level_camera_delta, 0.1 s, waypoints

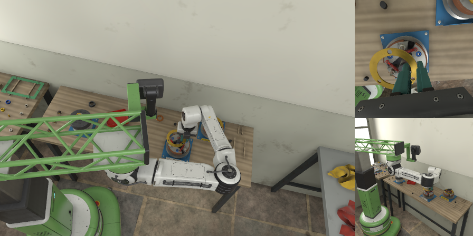R 156 1197 641, 0 100 0, 100 0 -10, 17. Base. Camera 1313, 8 84 54, 100 -10 0

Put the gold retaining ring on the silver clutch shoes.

R516514492500501500492 B500500500
